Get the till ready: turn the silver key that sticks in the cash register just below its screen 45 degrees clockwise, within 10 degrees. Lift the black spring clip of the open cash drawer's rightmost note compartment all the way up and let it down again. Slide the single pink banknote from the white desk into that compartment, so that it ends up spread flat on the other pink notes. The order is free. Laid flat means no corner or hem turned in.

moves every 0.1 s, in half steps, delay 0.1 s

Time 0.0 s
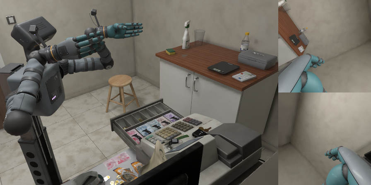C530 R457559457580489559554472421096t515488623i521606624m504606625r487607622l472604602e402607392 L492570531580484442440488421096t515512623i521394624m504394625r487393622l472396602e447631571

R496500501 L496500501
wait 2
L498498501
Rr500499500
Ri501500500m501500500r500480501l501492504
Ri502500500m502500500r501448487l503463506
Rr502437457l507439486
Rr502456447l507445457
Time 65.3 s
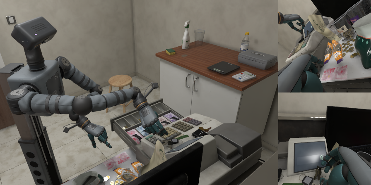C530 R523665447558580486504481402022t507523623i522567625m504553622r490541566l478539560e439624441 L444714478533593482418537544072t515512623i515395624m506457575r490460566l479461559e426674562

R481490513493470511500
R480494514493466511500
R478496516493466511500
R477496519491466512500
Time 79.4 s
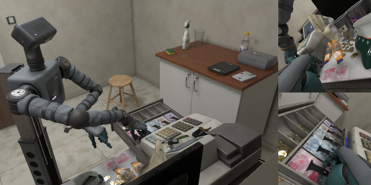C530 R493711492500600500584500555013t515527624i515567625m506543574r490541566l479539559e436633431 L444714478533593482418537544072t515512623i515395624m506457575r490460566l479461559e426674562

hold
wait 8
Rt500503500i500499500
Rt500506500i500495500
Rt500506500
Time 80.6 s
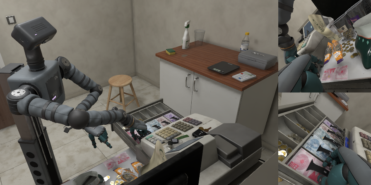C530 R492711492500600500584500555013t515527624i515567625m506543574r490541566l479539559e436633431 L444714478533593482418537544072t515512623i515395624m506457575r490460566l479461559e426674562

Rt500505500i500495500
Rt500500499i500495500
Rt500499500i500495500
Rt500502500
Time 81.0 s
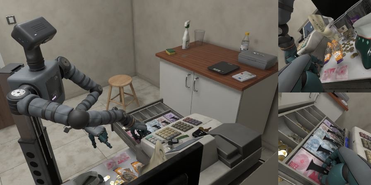C530 R492711492500600500584500555006t515531625i515561625m506543574r490541566l479539559e436633431 L444714478533593482418537544072t515512623i515395624m506457575r490460566l479461559e426674562

Rt501511497i501492497m500500499r500500499l500500499
Rt502522493i503483492m500500497r500500497l500500497
Rt503529488i505475487
Rm500500497r500500497l501501497
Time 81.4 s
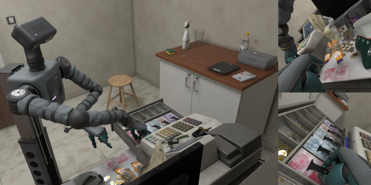C530 R492711492500600500584500555002t515533624i516557625m507543573r490541565l479539558e436633431 L444714478533593482418537544072t515512623i515395624m506457575r490460566l479461559e426674562

Ri504479490m500500497r500500497l501501498
Rt502521491i503485493m500500497l501501498
Rm500500497r499500497l500500498
Ri503484492m500500497r499500497l500500498
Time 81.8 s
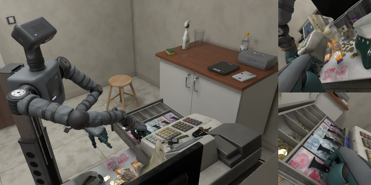C530 R492712492500600500584500555000t515539622i517551622m507544569r491541561l479540555e436633431 L444714478533593482418537544072t515512623i515395624m506457575r490460566l479461559e426674562

hold
Rt503522490i503483492m500500497r500501497l500501498
R499490503
R498486505m500500497l500501498
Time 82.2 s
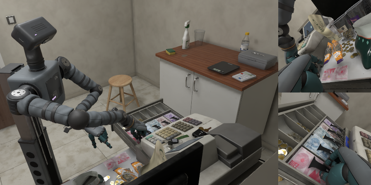C530 R492712492500600500584500555000t516539622i518551622m507544566r490541558l478541552e436633431 L444714478533593482418537544072t515512623i515395624m506457575r490460566l479461559e426674562

R498482505
R498478505m500501498r500501499
R499474504
R499474504
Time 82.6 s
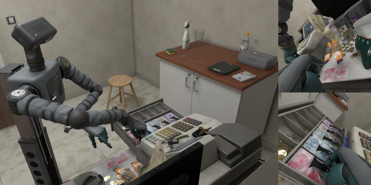C530 R492710492500600499584500554000t516540622i518551623m507544563r490542557l478542551e436632430 L444714478533593482418537544072t515512623i515395624m506457575r490460566l479461559e426674562

R499474504
R499474504
R499476503
R499478503t504522490r500501499
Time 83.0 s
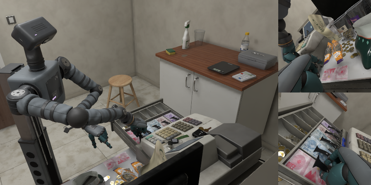C530 R493706491500600500584500554000t515540622i518549622m507545563r490542556l478542551e436630429 L444714478533593482418537544072t515512623i515395624m506457575r490460566l479461559e426674562

R499486496t503520491i502483491
R501492496t503519492i502484492
R501494496t503518493
Rt501497502i498506502m500499512r500497510l501497509
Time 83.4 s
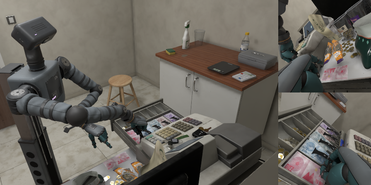C530 R493703491500600500584500555000t514541622i518550623m507545563r490543556l478542551e436628428 L444714478533593482418537544072t515512623i515395624m506457575r490460566l479461559e426674562

Rt502506499i500498499m500499510r500498508l501498507
Rt502514495i501490496m500500505r500499504l500499503
R496500501t502512495i502491496m500500497r500500497l501501498
Rt501503499i500499500m500500497r500500497
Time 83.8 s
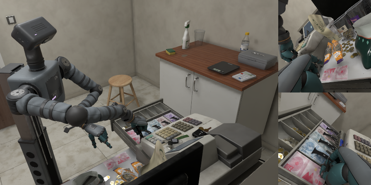C530 R493703491500600500584500555000t515541623i517551623m507544571r490541562l479539556e436628428 L444714478533593482418537544072t515512623i515395624m506457575r490460566l479461559e426674562

Rt501499500i500503501m500500497r500500497l501501498
Rt500499500m500500497r500501498l500501498
Rm500500498
Rt501503499i500499499m499500500r499501501l500500501
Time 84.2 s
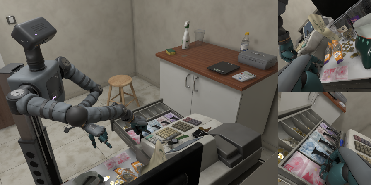C530 R493703491500600500584500555000t515540623i517554624m507544567r490541559l479540554e436628428 L444714478533593482418537544072t515512623i515395624m506457575r490460566l479461559e426674562

Rt501509497i501492497m500500501r499500501l500500501
Rt502516494i502486494m500501499r500501500l500500499
R497498499m500500497r500501497
Rt501505499i501496499
Rt500498500i500503501m500500497l500501498
Rt500498500m500501499l500501499
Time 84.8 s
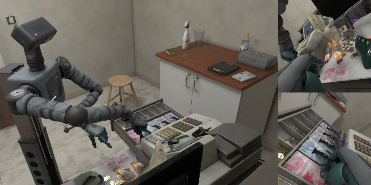C530 R493703491500600500584500555000t515542623i517552624m506544565r490542558l479541553e436628428 L444714478533593482418537544072t515512623i515395624m506457575r490460566l479461559e426674562

Rm500500502r500500501l500500501
Rt500502500i500499500m500500504r500499503l501499502
R496500499t501510497i501491497
Rt502518493i503484492m500500501r500500501
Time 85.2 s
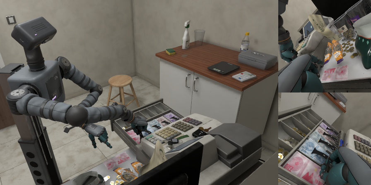C530 R493703491500600500584500555000t515540623i517555624m506544566r490542558l478541553e436628428 L444714478533593482418537544072t515512623i515395624m506457575r490460566l479461559e426674562

Rm500500498r500501498l500501499
Rt501509497i500493497m500500497l500501498
Rt500499500i496502501m500500497r500501497
Rt500502499i497499500m500501498
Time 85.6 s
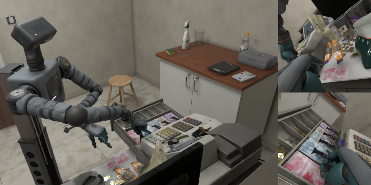C530 R493703491500600500584500555000t515543622i521552623m506544565r490542558l478541553e436628428 L444714478533593482418537544072t515512623i515395624m506457575r490460566l479461559e426674562

Rt501508496i500491496
Rt502511496i502488495
Rt502512495i502488494
Rt502514495i503487494l500500499
Ri502487494m500500499
Rt502511496i501490496r499501499l500501499
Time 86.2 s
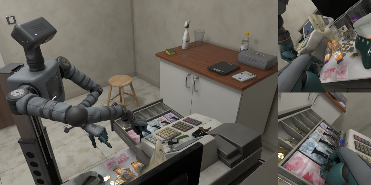C530 R493703491500600500584500555000t515543622i518552623m507545563r490543556l478541551e436628428 L444714478533593482418537544072t515512623i515395624m506457575r490460566l479461559e426674562

Rt500502499i498498499m500501497r499501498l500501498
Rt500497500i498503501m500500499r500501499l500501500
Rm500499502r500499502l501499502
Rt500498500m500498505r500498503l501498503
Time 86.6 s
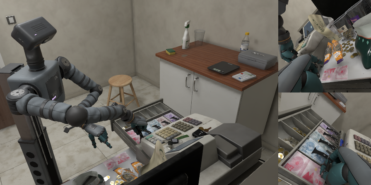C530 R493703491500600500584500555000t515541622i517553624m507546561r490544555l478542550e436628428 L444714478533593482418537544072t515512623i515395624m506457575r490460566l479461559e426674562

Rt501505498i501495498m500499505r500498504l501498504
Rt502514495i502487494l501499502
Rt503522491i504480490m500501500r500501500l500501500
Rt502514494i502487494m500500497r500501497l500501498
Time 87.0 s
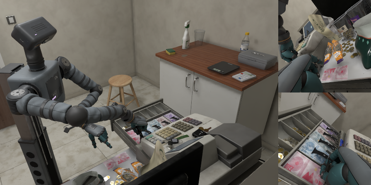C530 R493703491500600500584500555000t515542622i518553624m507544566r490541559l479540554e436628428 L444714478533593482418537544072t515512623i515395624m506457575r490460566l479461559e426674562

Rt501505498i501496498m500500497
Rt501496501i500504502m500500497r500501498l500501498
Rt500496501m500500499l500500499
Ri499503501m500500502r500500501l501500501
